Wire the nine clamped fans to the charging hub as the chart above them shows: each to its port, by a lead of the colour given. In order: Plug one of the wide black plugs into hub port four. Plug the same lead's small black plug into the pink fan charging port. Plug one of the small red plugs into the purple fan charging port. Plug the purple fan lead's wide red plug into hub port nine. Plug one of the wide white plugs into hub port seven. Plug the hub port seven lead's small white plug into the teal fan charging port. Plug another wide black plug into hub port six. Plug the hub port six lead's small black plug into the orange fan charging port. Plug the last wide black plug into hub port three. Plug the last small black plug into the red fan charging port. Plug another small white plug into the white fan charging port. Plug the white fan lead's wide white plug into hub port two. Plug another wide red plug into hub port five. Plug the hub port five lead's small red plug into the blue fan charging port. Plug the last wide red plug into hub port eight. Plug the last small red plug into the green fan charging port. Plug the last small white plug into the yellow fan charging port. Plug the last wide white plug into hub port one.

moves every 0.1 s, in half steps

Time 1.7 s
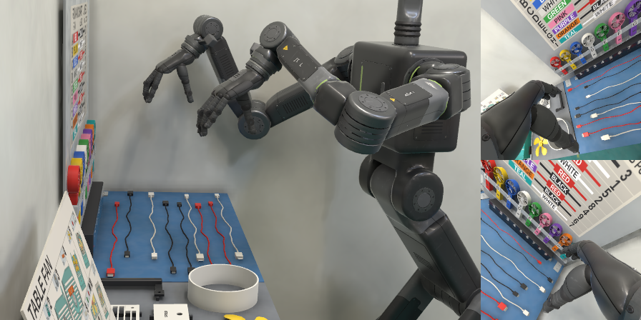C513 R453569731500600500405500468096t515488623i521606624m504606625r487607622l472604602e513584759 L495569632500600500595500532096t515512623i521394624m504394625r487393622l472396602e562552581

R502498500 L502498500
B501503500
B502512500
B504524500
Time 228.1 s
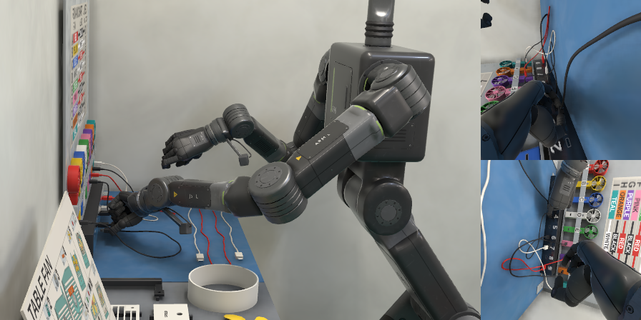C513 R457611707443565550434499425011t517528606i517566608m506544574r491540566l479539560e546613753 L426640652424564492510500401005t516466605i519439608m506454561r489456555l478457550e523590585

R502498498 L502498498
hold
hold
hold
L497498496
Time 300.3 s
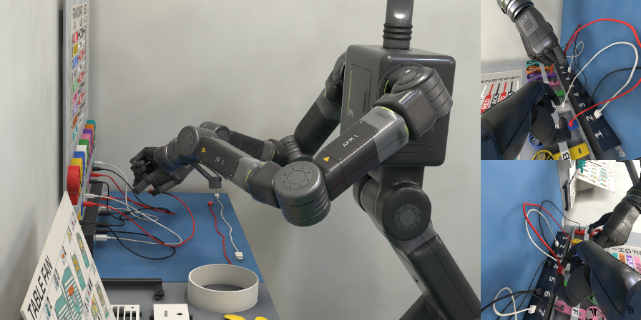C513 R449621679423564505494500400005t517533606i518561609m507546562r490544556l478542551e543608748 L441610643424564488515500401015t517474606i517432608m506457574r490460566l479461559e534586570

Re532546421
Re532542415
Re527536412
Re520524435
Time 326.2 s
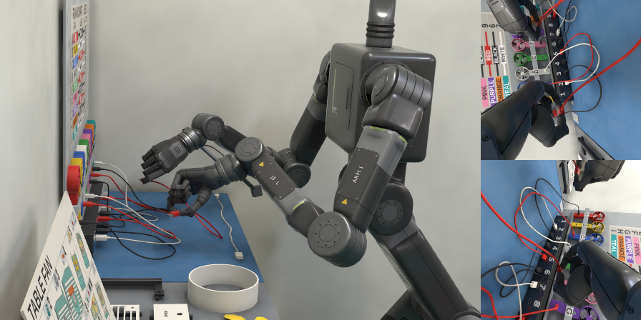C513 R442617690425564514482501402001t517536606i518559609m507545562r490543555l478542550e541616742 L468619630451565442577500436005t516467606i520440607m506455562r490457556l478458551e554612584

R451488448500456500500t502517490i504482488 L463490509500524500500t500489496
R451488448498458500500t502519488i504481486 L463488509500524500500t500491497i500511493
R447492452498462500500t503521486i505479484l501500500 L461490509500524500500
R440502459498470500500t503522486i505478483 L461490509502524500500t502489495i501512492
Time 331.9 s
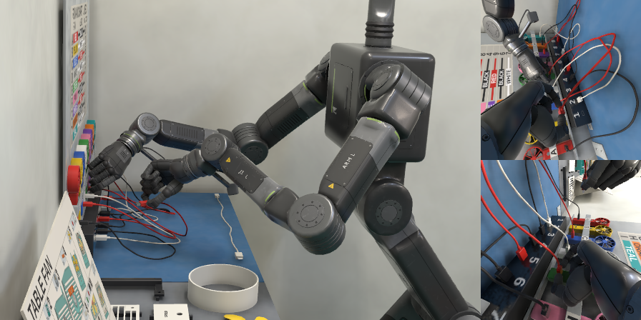C513 R410620673425564485519500402006t520532607i518561608m507545563r489543556l477542551e510598733 L450616635433565463548500412005t516467607i520440607m506455562r490457556l478458551e543602575

R525504503t499500499m500499505r500499502l500499501e517516504
R525502503m500500506r501498506l501497503
R523500503t498499500m500500506r501499504l501498506
Rm500500506r500498506l501499503
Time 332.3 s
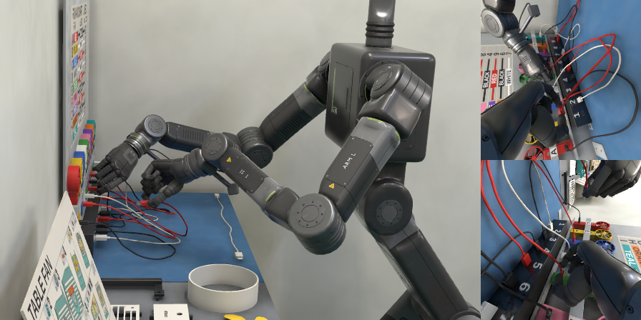C513 R415621673425564485519500402006t519532606i518562608m507544569r490542560l478540554e513601734 L450616635433565463548500412005t516467607i520440607m506455562r490457556l478458551e543602575

Rm500499505r500499505l501500502
Rl501500502
Rr500500502
Rr500500502l500500502
Rt499505500i500495500l500500503
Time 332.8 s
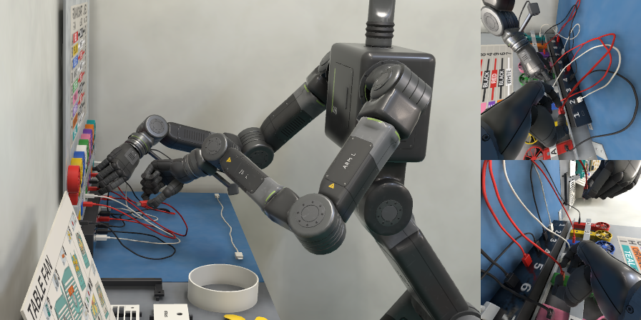C513 R415621674425564485519500402006t518531606i518562608m507543574r490540566l479539558e514601734 L450616635433565463548500412005t516467607i520440607m506455562r490457556l478458551e543602575

hold
R502496500t500504500i500495500
hold
Rt500501500
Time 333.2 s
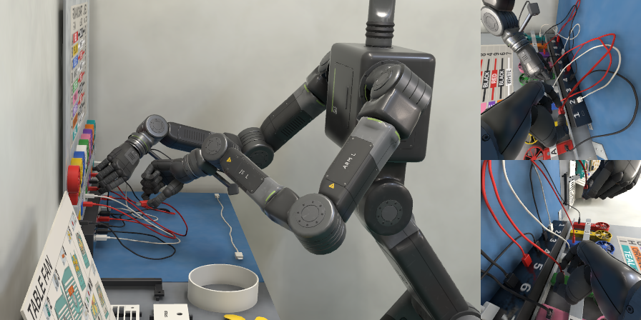C513 R415621674425564485519500402000t517537607i518557608m507543574r490540566l479539560e514601734 L450616635433565463548500412005t516467607i520440607m506455562r490457556l478458551e543602575

Rt500499500
Rt501500498i501497498r500500499l500500499
Rt500501500i500499500
Rt500502499i500498499
Rt500504498i500496498m500500498r500500497l501500498
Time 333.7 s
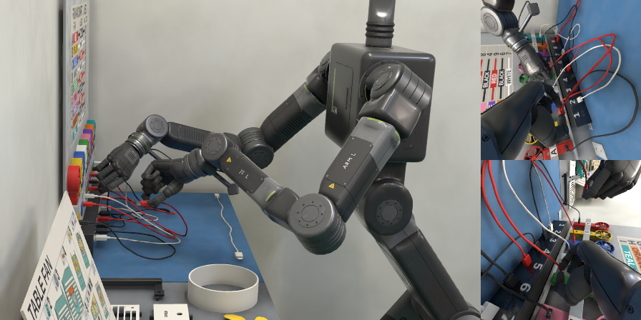C513 R415621674425564485519500402000t518537606i519555607m507543574r490540566l478539559e513601734 L450616635433565463548500412005t516467607i520440607m506455562r490457556l478458551e543602575

R500498500t500501500i500501500m500500501r500500501l501500501
R498498498t500500501i500502501r500500501
R494498499
R490496499t500500501
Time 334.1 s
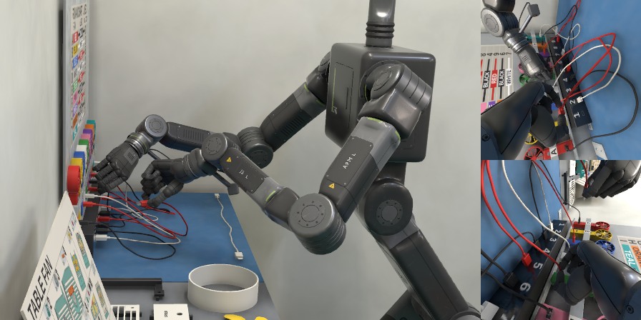C513 R414621674425564485519500402000t518538606i519556608m507543574r490540566l479539560e513601734 L450616635433565463548500412005t517467607i520440607m506455562r490457556l478458551e543602575

R488496500
R486494500
R482492498
R478490499t497499502i499500501
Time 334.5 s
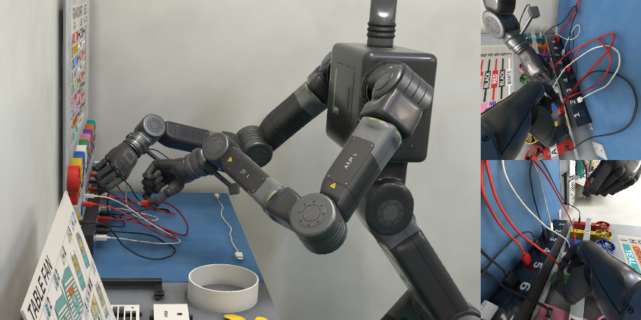C513 R414621674425564485520500402000t520539605i519556607m507543575r490540566l479539560e512600733 L450615635433565463548500412005t517467607i520440607m506455562r490457556l478458551e543602575

R477492497t498500501i500499500m500500499l500500499
R483500496500500500500t498502499i500497499m500500498r500500498l500500498
R486502498t499505498i501495498m500500497r500500497l500500497
Rt499506498i501494498m500500497r500500497
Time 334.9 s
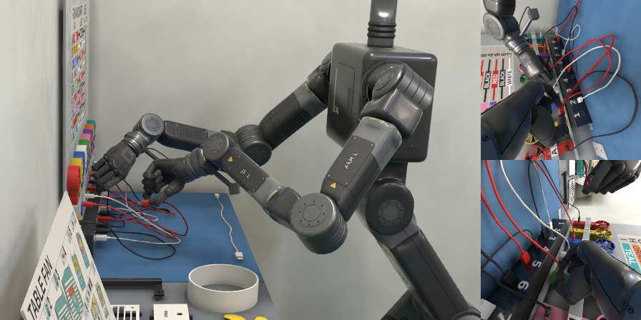C513 R413621673425565484520500402000t520539604i519556606m507543572r490540564l479540557e511599733 L450615635433565463548500412005t517467607i520440607m506455562r490457556l478458551e543602575

R488498500t499507497i501493497m500500497r500500497l501500497
Rt499508497m500500497r500500497
Rm500500497r500500497l501501498
Rm500500497r500500497l500500498
hold
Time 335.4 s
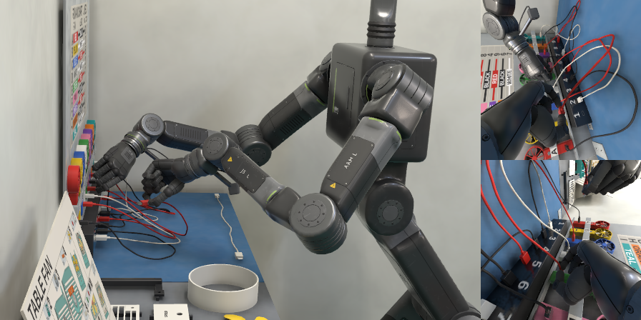C513 R413621673425565484520500402000t520539605i519556606m507543568r490540560l479540554e511599733 L450615635433565463548500412005t517467607i520440607m506455562r490457556l478458551e543602575

R488498500t499507497m500500498r500500498l500500498
R490498499t499503499i501497499m499500500r500500501l500500501
R492500501t498496502i499504501m500501503r500500502l500499504 L498500500500500502500
R496500501t498491502i499509501m500500505r500500506l500499503
R500500500t497489503i498510502m500500503 L500500500
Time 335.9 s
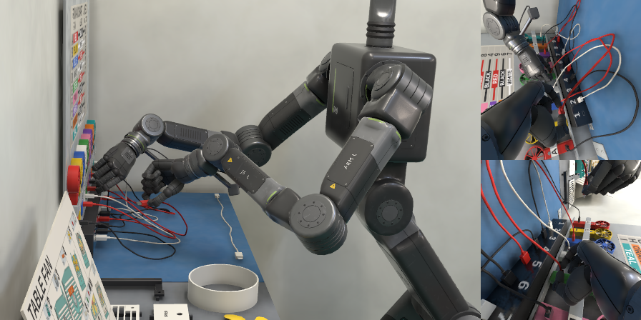C513 R413621673425564484520500402002t520535604i518561606m507544570r491540563l479539556e511600733 L450616635433564463548501412005t517467607i520440607m506455562r490457556l478458551e543602575

R506496501t497488504i498510502m500500502l500500502
R515490504t497490503i499503501m500500504r500500502
R525480505t499498500
R535472506t500502499l500500502
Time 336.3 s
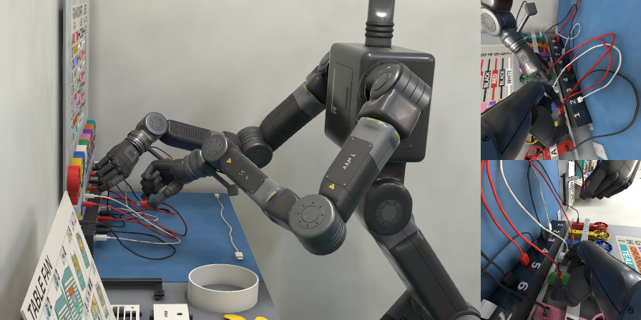C513 R416619674425564485520500402014t517526607i517566608m507543574r491540565l478539558e513601735 L450616635433564463548501412005t517467607i520440607m506455562r490457556l478458551e543602575

R547464506i500499500
R558462509
R570462511
R576468510
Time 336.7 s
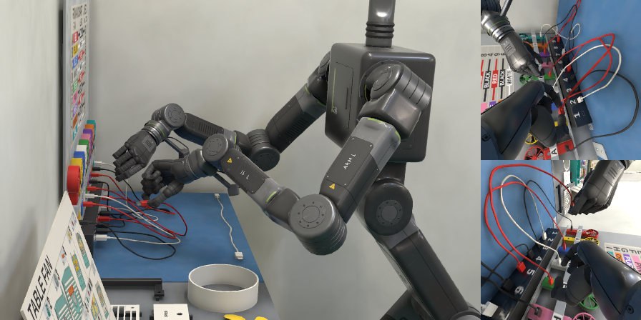C513 R428612676425564485520500402012t517528607i517566608m507543574r491540566l478539560e518604741 L450616635433564463548501412005t517467607i520440607m506455562r490457556l478458551e543602575

R566476510
R547484506e526514515
R525492503
hold
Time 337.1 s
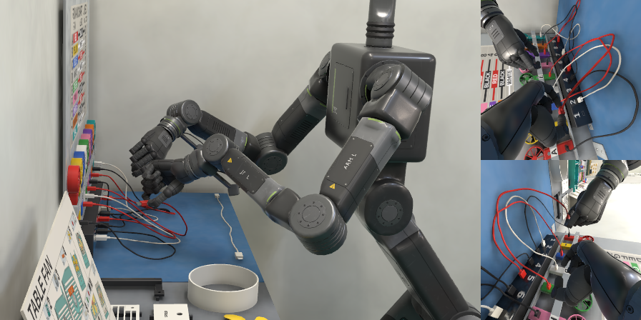C513 R436609677425564485520500402012t517528607i517566608m507543574r491540566l478539560e524606745 L450616635433564463548501412005t517467607i520440607m506455562r490457556l478458551e543602575

hold
hold
B501501496
B502503483
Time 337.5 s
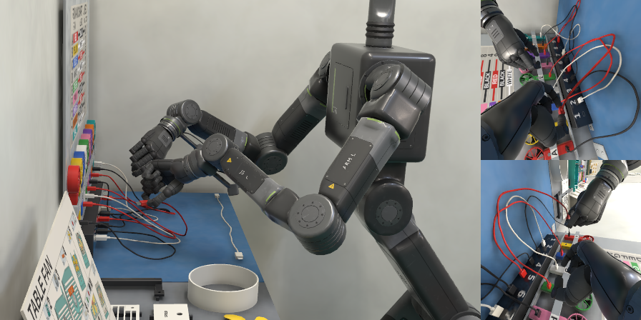C513 R435609678425564485519500402012t517528607i517566608m507543574r491540566l478539560e524606745 L450616636432564464547501412005t517467607i520440607m506455562r490457556l478458551e543602575

Lt503490496i501510494 B504507466
B506511451
B508513440
B509514433
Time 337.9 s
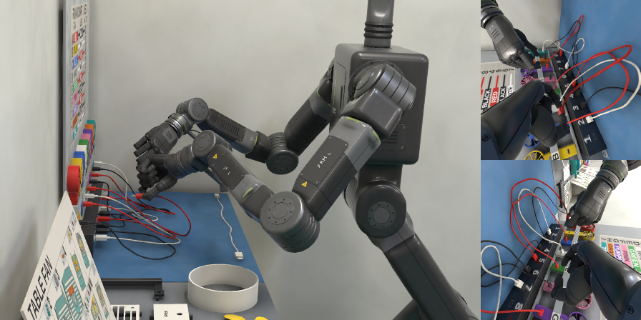C513 R437609694424564497504500400012t517528607i517566608m507543574r491540566l478539560e533606747 L444616651428564475534501406005t518468607i519440607m506455562r490457556l478458551e529602577

B509514433
B508513438
B507511450
B505507465
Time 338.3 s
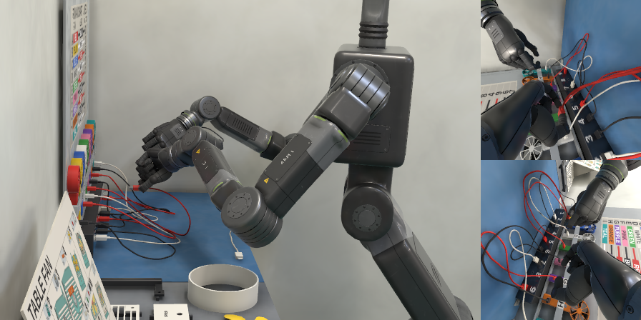C513 R440610711424564508489500401012t517528607i517566608m507543574r491540566l478539560e545606749 L441616667425564486519501402005t518467607i519440607m506455562r490457556l478458551e511602581

B502503483
hold
hold
Lt500490495
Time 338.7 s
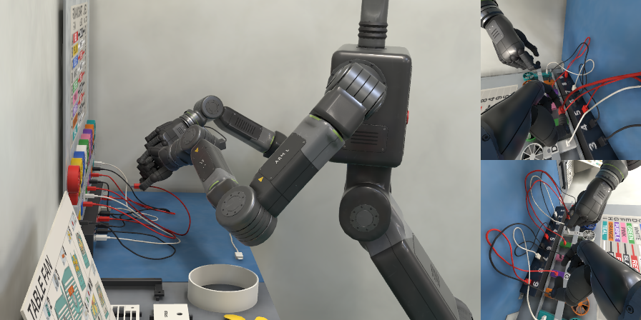C513 R441609715424564511486500401012t517528607i517566608m507543574r491540566l478539560e547606749 L441616670424564488516501401005t518467607i519440607m506455562r490457556l478458551e508602583

hold
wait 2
R502496499
hold
hold
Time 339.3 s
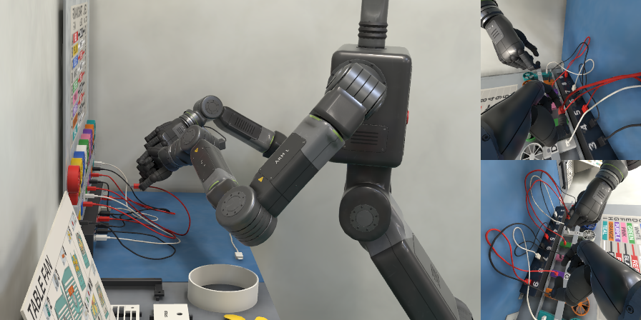C513 R441609714424564511486500401012t517528607i517566608m507543574r491540566l478539560e547606749 L441616670424564488516501401005t518467607i519440607m506455562r490457556l478458551e508602583

hold
R521500523500514500500 L495504539500502500500
R542502548500530500500 L489510575
R555506564500538500500 L485512602498504501500
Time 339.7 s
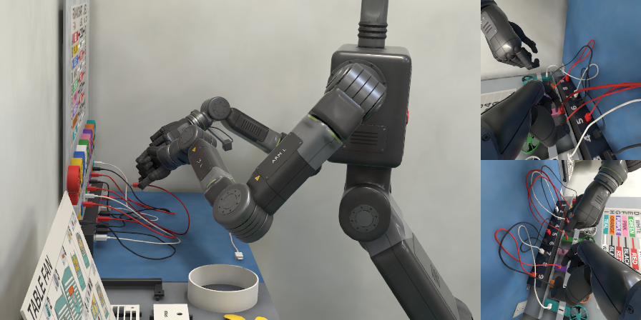C513 R446610720426565520474500403012t517528607i517566608m507543574r491540566l478539560e552608750 L439617679424564489515501401005t518467607i519440607m506455562r490457556l478458551e507603589

R556504566501538502500 L486512604498504501500t500487494i502513492
R555504564501540502500e566524493 L486512604500506500500t500485493i502515491
R554504562500540500500e562524486 L487512601t501483491i502516489
R553504560500540500500e558522482 L483516594500504500500t502481489i501518487
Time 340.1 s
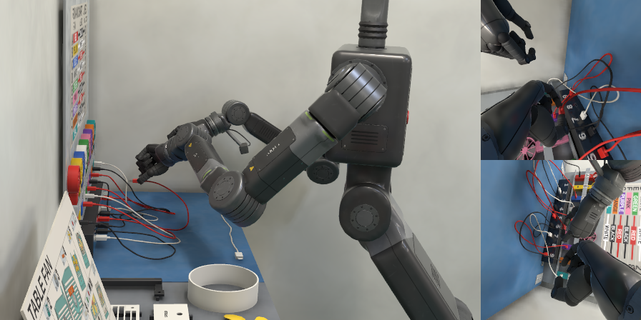C513 R457611734434564538450499414012t517528607i517566608m507543574r491540566l478539560e565612750 L436620700424565490512500401005t516467607i519440607m506455562r490457556l478458551e503601607

R553504560502540499500e554518483 L480520584501504502500t504479488i503520486
R553506560502540499500e553518480 L473534561t504477487i504521485
R553506560502538499500e549516477 L465550536e490480539
R548504554500534500500 L456564511502502499500e479472520
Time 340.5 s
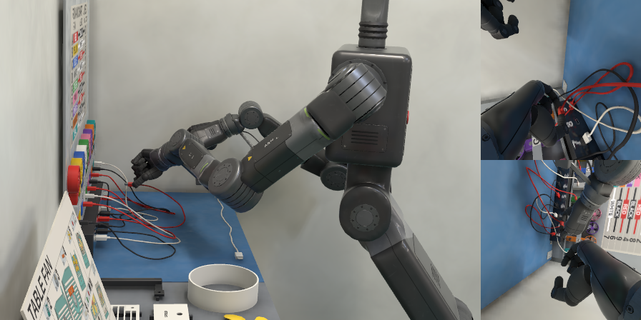C513 R467613747446564554429500429012t517528607i517566608m507543574r491540566l478539560e575616746 L430628711424564491511499401005t516467607i519440607m506455562r490457556l478458551e502597620

R540502543500528500500 L451568496e471466510
R524500526502518499500 L452560489e475468513
R514500513502510499500 L454546490e480470517
L465524493t504476484i504521486e483474515
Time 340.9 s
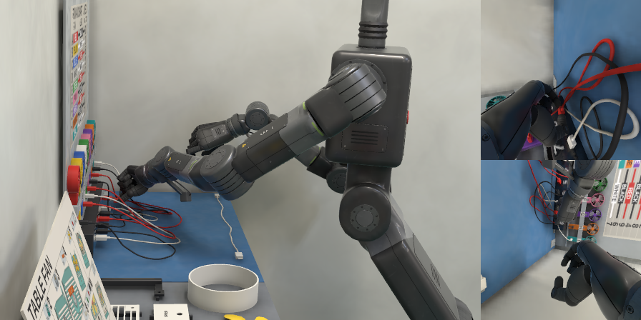C513 R472613752452564560422500438012t517528607i517566608m507543574r491540566l478539560e579617743 L421639710424564492510500401005t517467607i519440607m506455562r490457556l478458551e497591623

L476510492t504478486i504520488e487480509
L488500495t503482489i503516491r499499499e493488504
Lt502486492i502513493m500500499l500500499
L501498497t501488494i502511495
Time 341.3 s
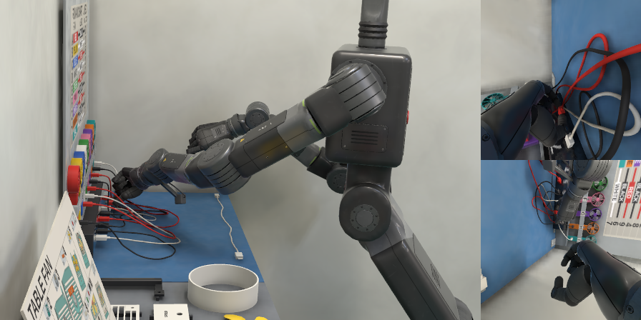C513 R472613752452564560422500438012t517528607i517566608m507543574r491540566l478539560e580617743 L418640709424564492510500400005t517467607i518440608m507455562r489456555l477457550e496588625

Ll501500500
Lm500500501
hold
hold
R500496496 L500498496
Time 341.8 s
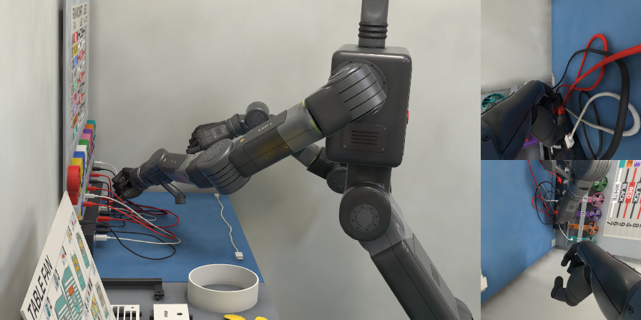C513 R472613752452564560422500438012t517528607i517566608m507543574r491540566l478539560e580617743 L418640709424565492510500400005t517467607i518440608m506455562r489456555l478457550e496589625

hold
Li502511494r500501501l500501501
hold
hold
L496498497498500501500
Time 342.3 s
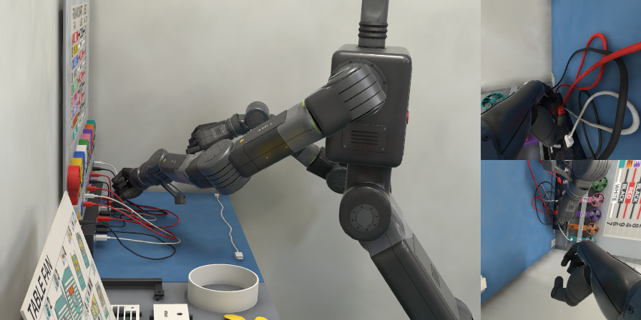C513 R472613752452564560422500438012t517528607i517566608m507543574r491540566l478539560e579617743 L418640709424565492510500400005t517467607i518440608m506455562r490457556l477458551e496589624

L492496497e492484506
L489496497496500500500e488478508
L489496497e488480508
L493498495e490486503
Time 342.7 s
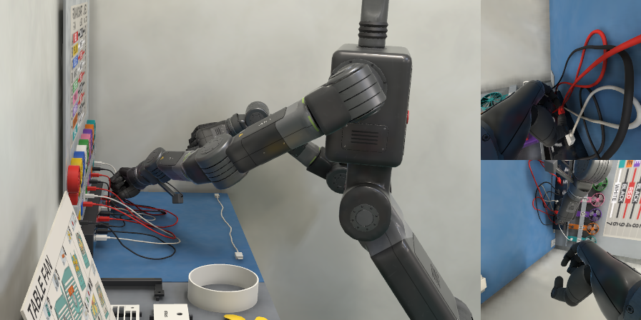C513 R472613752452564560422500438012t517528607i517566608m507543574r491540566l478539560e579617743 L416640709424564491510498401005t517467607i518440608m506455562r490457556l477458551e494585626

L497496495e492490497
L496496497t502485492i503513493e493488504
L496498500t502483490i503515491e496488509
L495498498t503481489i503517490e494488505
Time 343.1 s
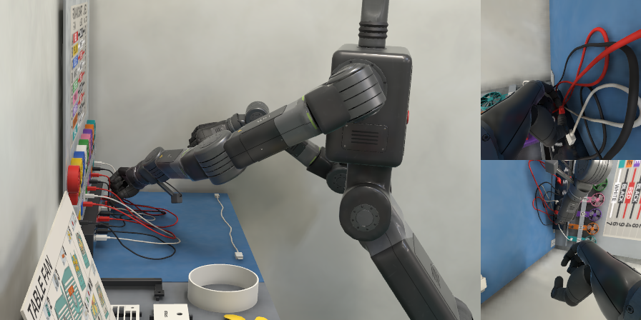C513 R472613752452564560422500438012t517528607i517566608m507543574r491540566l478539560e579617743 L416640709424564491510498401005t517467607i521440608m506455562r490457556l477458551e493583626

L497500495t503479488i502519488e493492499
L495500496t503477486i502521486e494490501
L493500499498500501500t504476484i505522485
L491498496493504499500
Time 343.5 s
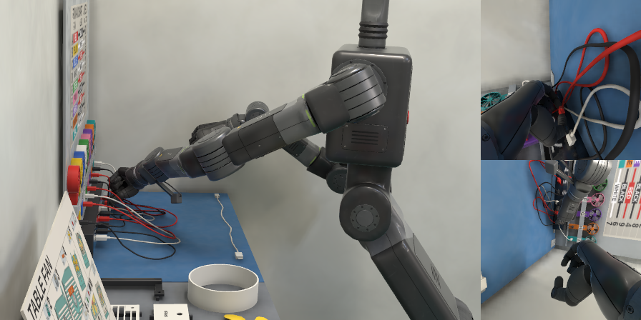C513 R472613752452564560422500438012t517528607i517566608m507543574r491540566l478539560e579617743 L415640709424564491510497401005t517467607i518440608m506455562r490457556l477458551e492582626

L491500491487506497500
L490504489495502498500
L488506490504494500500
L487500493503490501500
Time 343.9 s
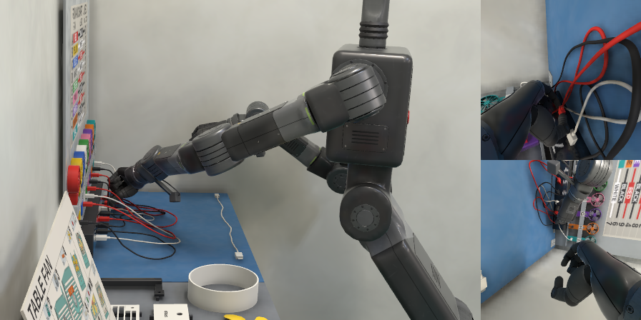C513 R472613752452564560422500438012t517528607i517566608m507543574r491540566l478539560e579617743 L415640709424564490508495401005t519467607i518440608m506455562r490457556l477458551e491580628

L487492493494490501500
L487498493491496500500
L487506491493502499500
L486506489
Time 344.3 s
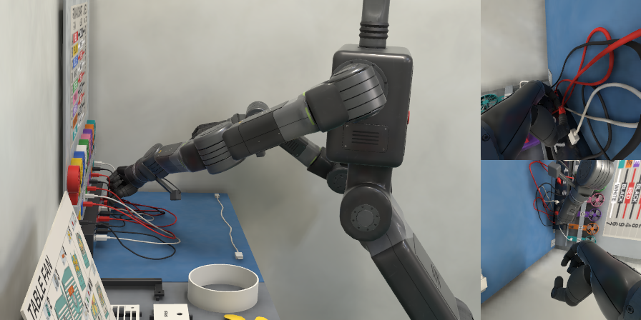C513 R472613752452564560422500438012t517528607i517566608m507543574r491540566l478539560e579617743 L415640709424564486510491401005t519467607i518440608m506455562r490457556l477458551e492579630

L486502489
hold
hold
R497500499
hold
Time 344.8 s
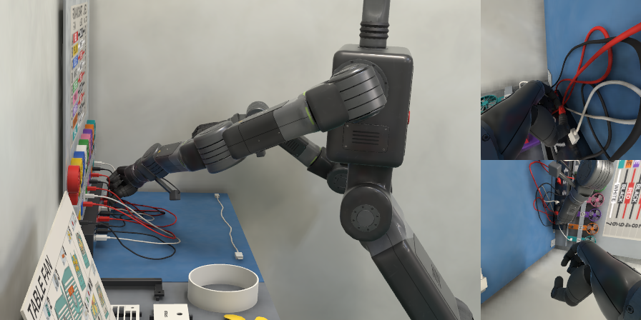C513 R472613752452564560422500438012t517528607i517566608m507543574r491540566l478539560e579617743 L415640709424564487509491401005t519467607i518440608m506455562r490457556l477458551e491579630

hold
L491500491500498500500t501478486i504520487m500501501
L495498494t500487493i503511494m500501505r501502503l501500502
L497498495t499499498i500500499m500501508r500501505l502503505
L503500496500500500500t498503500i499496500m500499508r500501506l501502507
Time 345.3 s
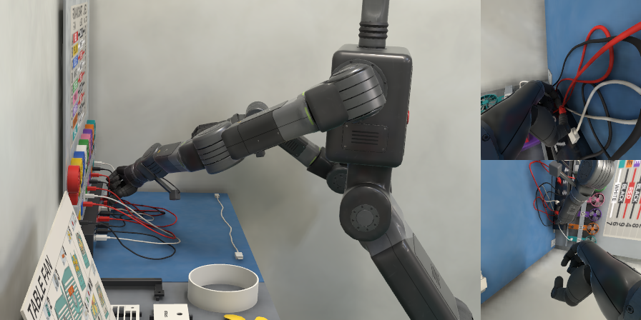C513 R472613752452564560422500438012t517528607i517566608m507543574r491540566l478539560e579617743 L414639709425564487510491401004t520467607i520440608m507456566r490459558l478459552e491579629

L507502496t497504500i498495500m500500506r500501504
L511502499i498496500m500501504r500500502l500500503
L517504503r500500502
L519504502t501500500i499498501r500500502l501500501
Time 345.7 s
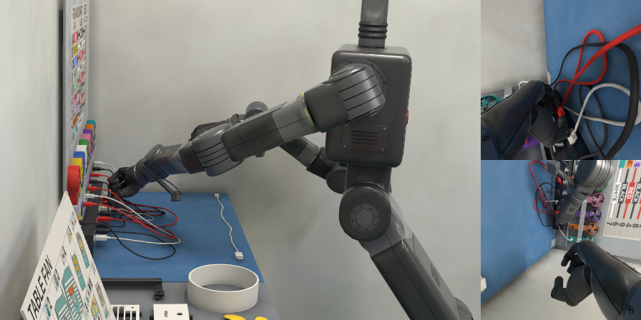C513 R472613752452564560422500438012t517528607i517566608m507543574r491540566l478539560e579617743 L416640709425564487510491401010t517471607i518435607m507457574r490459563l478461559e491580628

L518502500t501499500i500500501r500500502
L516498501i500501500
L511498499r500501501
hold
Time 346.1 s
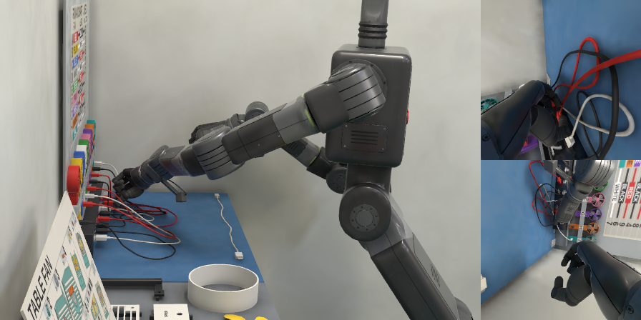C513 R472613752452564560422500438012t517528607i517566608m507543574r491540566l478539560e579617743 L419641709425564487510491401009t518470607i517435608m507457574r490459565l479461559e492581627

hold
hold
Lt500496500i501505500
hold
Li501505500
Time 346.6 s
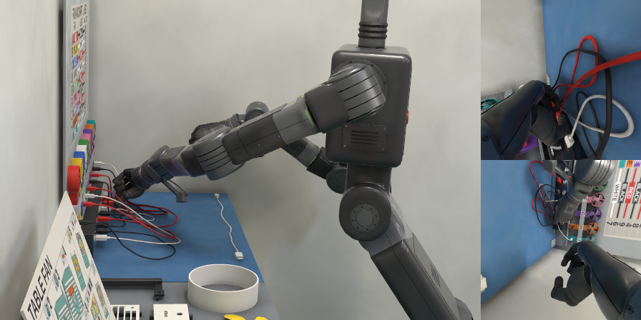C513 R472613752452564560422500438012t517528607i517566608m507543574r491540566l478539560e579617743 L419641709425564487510491401004t518467607i518440608m507457574r490460566l479461559e492582627

Lt500498500i500505500
Lt500498500
Lt500498500
Lt500497500
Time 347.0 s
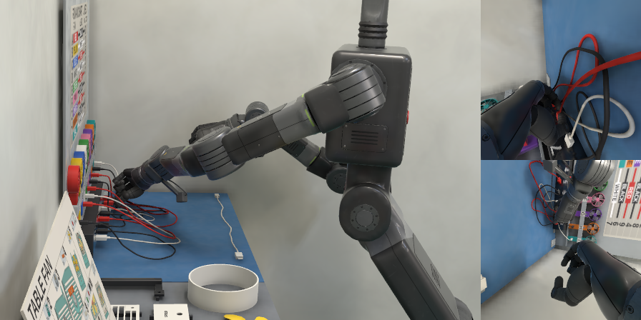C513 R472613752452564560422500438012t517528607i517566608m507543574r491540566l478539560e579617743 L419641709425564487510491401000t518464607i518444608m507457574r490460566l479461559e492582627

Lt500501499i500502499
Lt500497497i501506497m500500498r500499498l500500499
Lt500501500i500501500m499500500r500499500l500500501
Lt500497499i500502499m500500499r500500499l500500499
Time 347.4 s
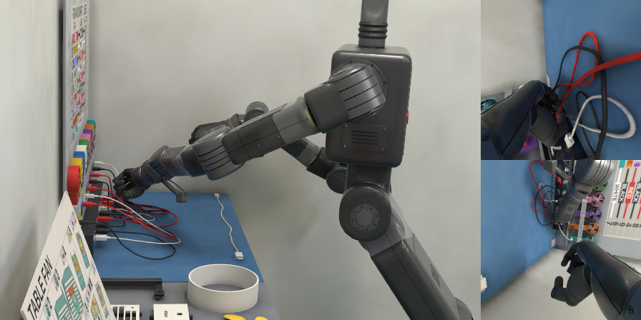C513 R472613752452564560422500438012t517528607i517566608m507543574r491540566l478539560e579617743 L419641709425564487510491401000t518464605i519446607m506457573r490459565l479461559e492582627

Lt500497499i500502499m500500497r500500497l500500497
L499498498t500498500i500501500l501500497
L494498496t500499500m500500497r500500497l500500498
L491496496r500499499l500499499
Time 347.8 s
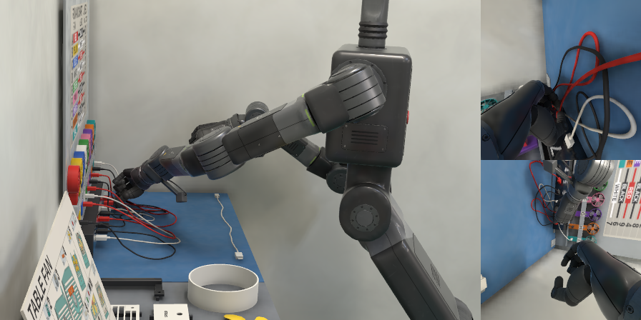C513 R472613752452564560422500438012t517528607i517566608m507543574r491540566l478539560e579617743 L419641709425564487510491401000t518462605i519446607m506457570r490460562l479461556e492581627

L487496491
L483496489t500500501m500500501r500500501
L481498485l500501501
L479496486i500500501m500500502r500500502
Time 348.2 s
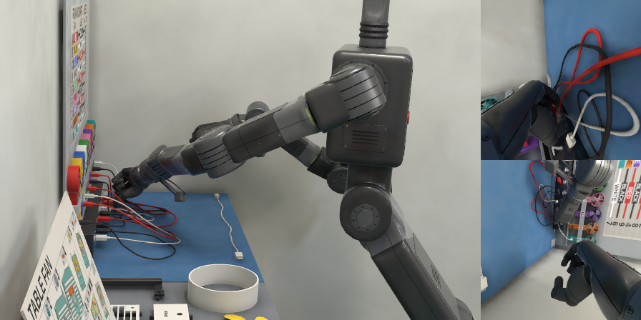C513 R472613752452564560422500438012t517528607i517566608m507543574r491540566l478539560e579617743 L418640709425565488509491401000t518462605i519446607m507457570r490459562l478460556e492581627

L477496485i500501500r500500501
L476498488t499499500m500499500
L478504489t499498500i500502500m500499498r500500498l501499499
L480506488t499496499i500504499m500500497r500500497l501499498
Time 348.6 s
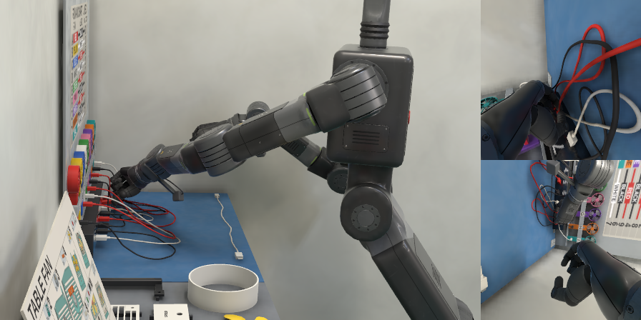C513 R472613752452564560422500438012t517528607i517566608m507543574r491540566l478539560e579617743 L417640709425564488509491401000t519462605i519446606m507456570r490459562l479460556e492580628

L487504488i501505499m500500497l501499498
Lm500500497r500500497l500500498
Lm500500497l500500498
L486500487i500504499m500500497r500499497l500499498
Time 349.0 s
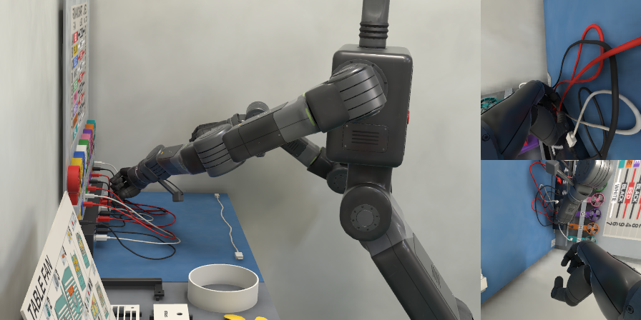C513 R472613752452564560422500438012t517528607i517566608m507543574r491540566l478539560e579617743 L417640709424564488509491401000t519462605i520446607m507456566r490459559l479460553e492580628

Lt499497499i500503499l500499498
Lt499498500m500499499
Li500502500r499499500
L489500488t499501501i500498501m500500502r499500501l500500501
L492500488t499507501i499492501m500501507r500501506l500501503
L495500489t498509501i498487501m500500506r500501505l501502507
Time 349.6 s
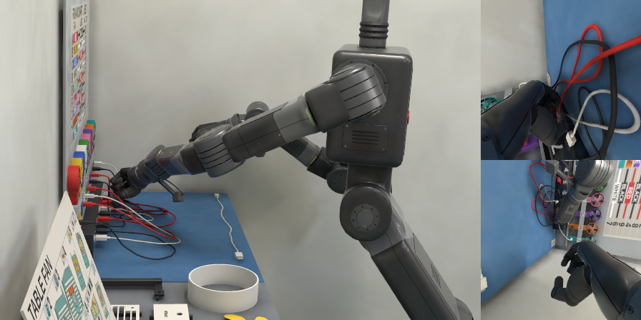C513 R472613752452564560422500438012t517528607i517566608m507543574r491540566l478539560e579617743 L417640709424564487509491401000t519462605i519445606m507456565r490458558l478459552e492581628

L500500491t499511503i498487502m500500506
L506496495t499509502i498489502m500500505r500500502
L513492500t499504500i498491502r500500502l500500502
L523482502503500501500r500500502e493500481
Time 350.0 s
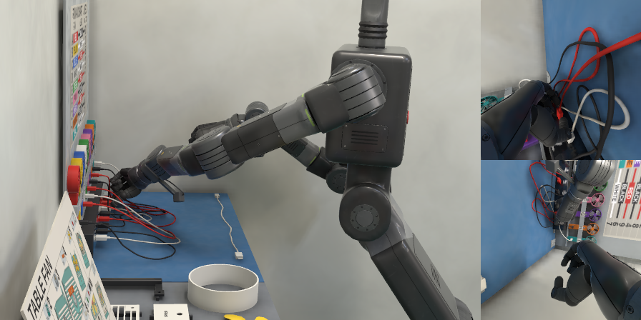C513 R472613752452564560422500438012t517528607i517566608m507543574r491540566l478539560e579617743 L417640708425564487510491401016t517475607i517431607m507456574r490459564l479461559e491581626

L533472503505500502500t500499500i499497501r500500502e492500471
L540456500510498502500i500502500
L547446496514496502500i500504500
L554432491512494501500
